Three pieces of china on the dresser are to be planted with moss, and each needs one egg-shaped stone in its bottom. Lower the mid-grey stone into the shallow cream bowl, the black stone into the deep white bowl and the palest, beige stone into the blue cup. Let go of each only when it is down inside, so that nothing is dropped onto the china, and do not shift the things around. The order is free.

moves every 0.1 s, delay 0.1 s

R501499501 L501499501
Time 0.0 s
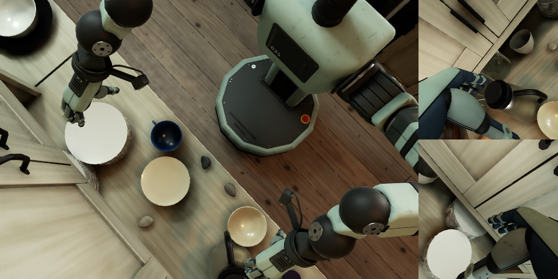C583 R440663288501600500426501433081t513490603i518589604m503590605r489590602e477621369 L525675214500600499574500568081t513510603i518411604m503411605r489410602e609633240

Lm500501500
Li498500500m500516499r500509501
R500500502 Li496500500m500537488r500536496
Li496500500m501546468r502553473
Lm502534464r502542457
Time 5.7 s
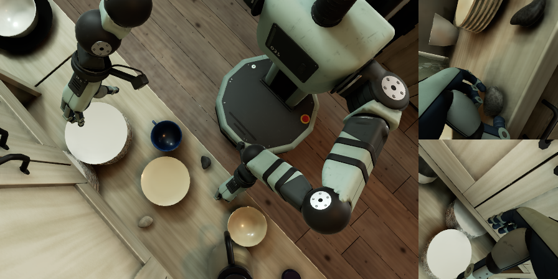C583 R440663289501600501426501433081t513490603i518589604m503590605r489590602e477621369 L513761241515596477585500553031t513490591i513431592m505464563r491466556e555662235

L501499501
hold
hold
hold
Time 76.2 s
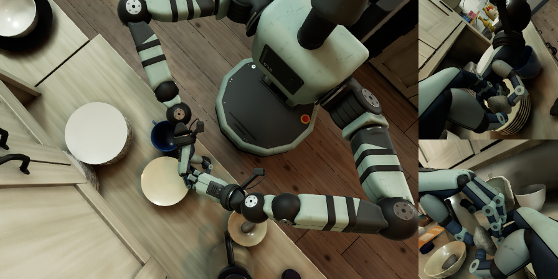C583 R494729249573533441439492421016t513519591i514558592m505538554r492536548e449701362 L492724251476597510589526463029t513482604i520442606m505441605r492466555e595675230

Lt500496500i500506500m500505500
Lt500496500i500506500m500505500
Lt500496500i500506500m500505500
Lt499500500i500507500m500505500
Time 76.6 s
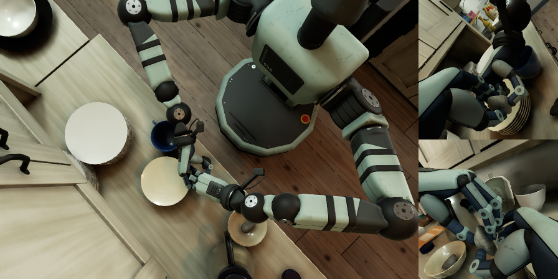C583 R494729249573533441439492421016t513519591i514558592m505538554r492536548e449701362 L492724251476597510589526463017t513478605i520449606m505447605r492466555e595675230

Li500504500m500505500
Li500501499m500505500
L501500501m500506500
Lt500499500m500506500
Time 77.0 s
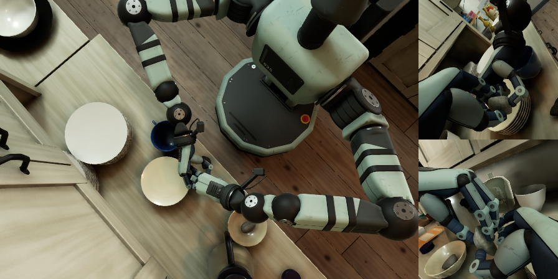C583 R494729249573533441439492421016t513519591i514558592m505538554r492536548e449701362 L492724251476597510589526463015t512479605i520452606m505453606r492466555e595675230

Lt501493499i499505499m500501499
Lt501488497i499507498m500502497r500500498
Lt501485496i498508498m499504496
Lm499505497r500500498
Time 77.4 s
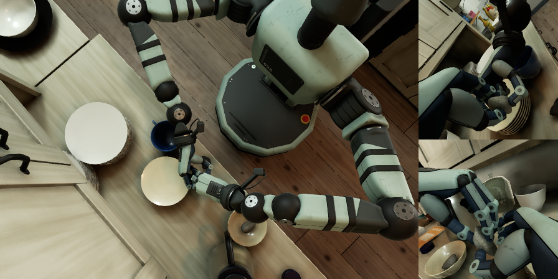C583 R494729249573533441439492421016t513519591i514558592m505538554r492536548e449701362 L492724251476597510589526463012t513477605i521453606m506454605r492466554e595675230

Lt501488497r500500498
Lr500500498
Rt501502499i501494497 Li499509497r500500498
Ri501495498
Rt500501500i500498500 Lr500500498
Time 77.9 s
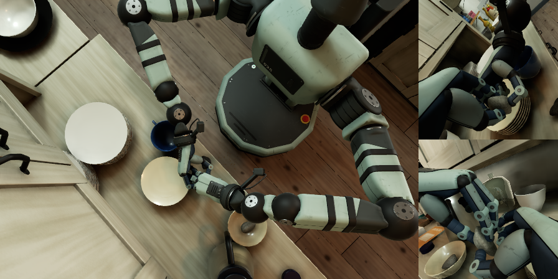C583 R494729249573533441439492421016t514519591i514557592m505538554r492536548e449701362 L492724251476597510589526463012t512477604i521453606m505454605r492466551e595675230

Rt499500500i500501500
Rt499499500
Ri500501500 Lr500499498
Rt500498499i500501500
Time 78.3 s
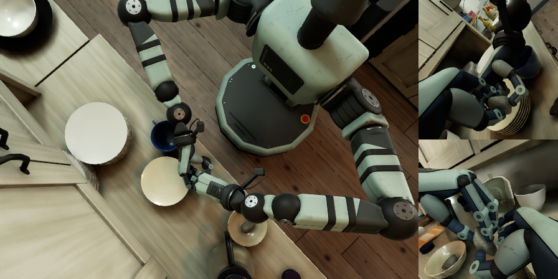C583 R494729249573533440439492421018t513518592i514559592m505538554r492536548e449701362 L492724251476597510589526463012t512477604i521453606m505454605r492466549e595675230

Rt500496500i500503500
Rt500493500i499507500m500499502r500499502
Rt499494499i499507499m500500505r500499504 Lr500499499
Rt500498499m500500505r500499505
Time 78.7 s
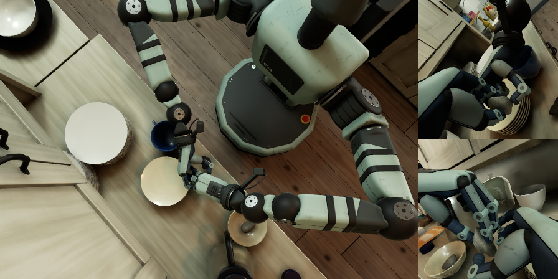C583 R494729249573533440439492421027t512512591i513565592m505537556r492535550e449701362 L492724251476597510589525463011t512477604i521453606m505454605r492465548e595675230

Rm500500505r500499505
Rm500499504
Rr500500502
R499504502m500500501
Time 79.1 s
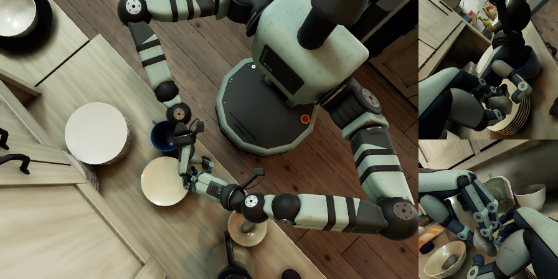C583 R494729249573533441439492421027t513512590i513567591m505536562r492534554e449701362 L492724251476597510589526463011t512477604i521453606m505454605r492464547e595675230

R497509503t500498500i500502500r500500501
R492509507
R487505511
R482501515t500499500
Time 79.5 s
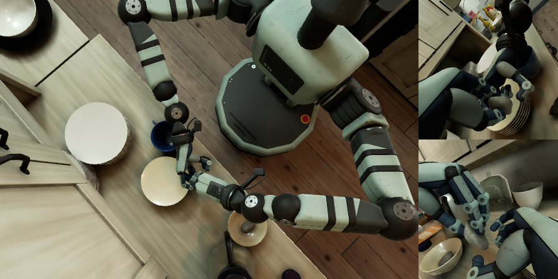C583 R491732251573533441439492421030t513510591i513569591m505536562r492534555e448703363 L492724251476597510589526463011t512477604i521453606m505454605r492464547e595675230

R480497518501500501500
R481489521504501504500 Lt503488497i497509496m500504498
R483481522507502506500
R482472525509503508500
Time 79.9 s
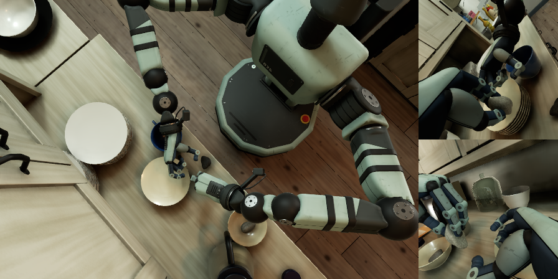C583 R483730259571538441439493421030t513510591i513569591m505537562r492534555e448700373 L492724251476597510589525463011t512477605i520453606m505454605r492464547e595675230

R480467529511504510500
R479465531512504511500
R478465531513504511500e513472525
R478465530513504511500e513476520
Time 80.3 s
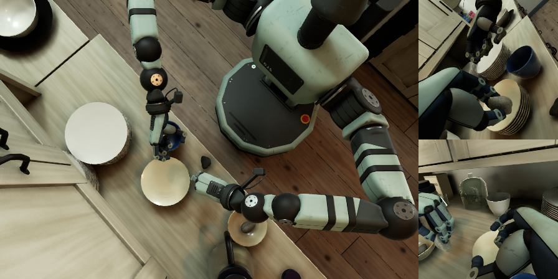C583 R473717271561557445435496424030t513510591i513569591m505537562r492534555e452687386 L492724251476597510589526463012t512477605i520453606m505454605r492464547e595676230

R477465530512504511500
R477465529512504511500
R478466529513504511500
R480468527512504511500
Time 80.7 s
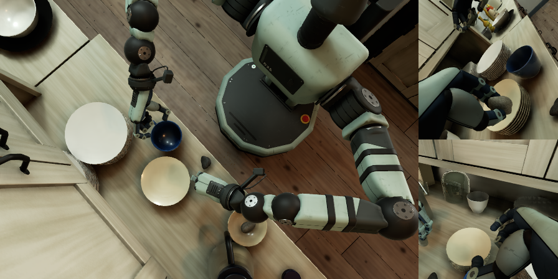C583 R463702285547574453430499429030t513510591i513569591m505537562r492534555e458677394 L492724251476597510589525463012t512477605i520453606m505454605r492464547e595676230

R482472524511503510500
R486477520508502508500
R490484514506502505500
R495491508
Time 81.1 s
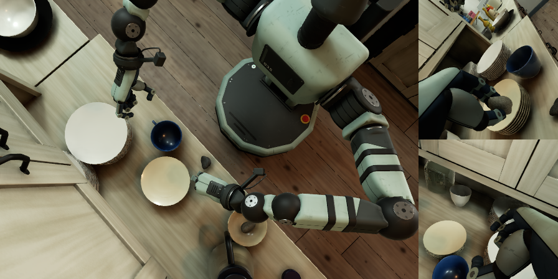C583 R455691295535586462426500432030t513510591i513569591m505537562r492534555e465667396 L492724251476597510589526463012t512477605i520453606m505454605r492464547e595676230

hold
R501500500500500501500
R501500500
L501499501
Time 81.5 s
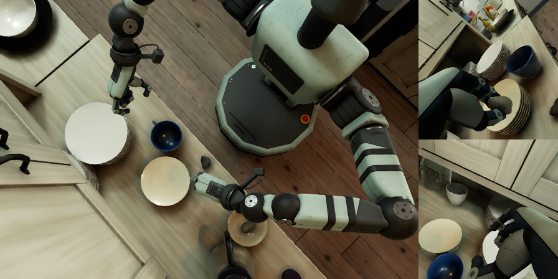C583 R454690296534587463426500433030t513510591i513569591m505537562r492534555e465666396 L492724251477597510589525463012t512477605i520453606m505454605r492464547e595676230

L499499503
L490500514499497498500e484496502
L479500526498495494500
L470501535498493492500
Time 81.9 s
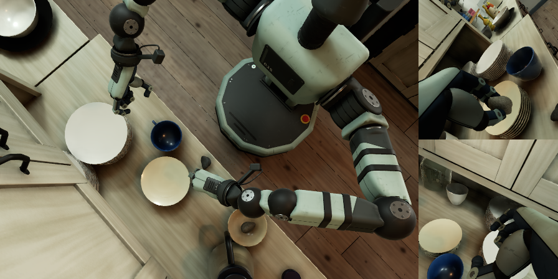C583 R455690296534587463426500433030t513510591i513569591m505537562r492534555e465666396 L489725255479597509591523465012t512477605i520453606m505454605r492464547e593675230

L467501538497492491500
L469501538497492492500t502488497m500503499
L471501535498493493500
L474504531498494493500
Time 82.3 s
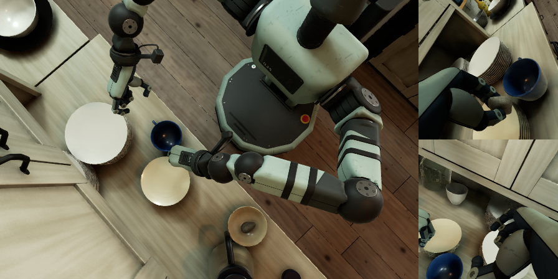C583 R454690296534587463426500433030t513510591i513569591m505537562r492534555e465666396 L476726271490599503596510475012t512477605i520453606m505454605r492464547e573666239

L478507527498494494500
L482508522499495496500e469502520
L487507517499496497500
L494504509
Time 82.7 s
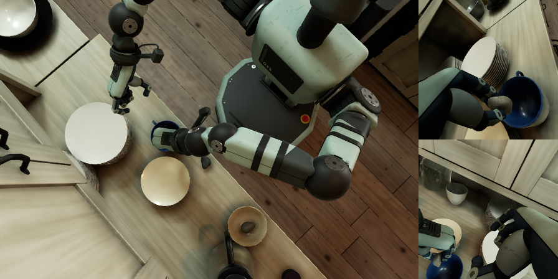C583 R454690296534586463426500433030t513510591i513569591m505537562r492534555e465666396 L467729281499600501598501483012t512477605i520453606m505454605r492464547e557663251

hold
hold
hold
hold
